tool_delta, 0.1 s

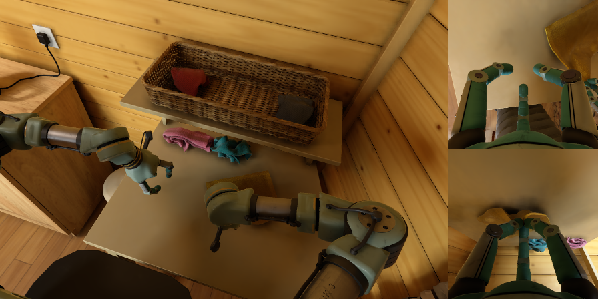R 60 743 326, 9 95 30, -69 -15 71, 1, tips 0 -9 148, 7 5 149, -6 4 149. L -150 711 431, 30 93 20, 88 -35 31, 40, tips 0 28 146, 24 -14 146, -24 -13 146. Base. Camera 874, 6 79 61, 100 -7 0

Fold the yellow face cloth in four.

R519495491501505496520t500521488i475485481m524485481 L500505509500492516501t500500500i500500500m500500500 B500500500
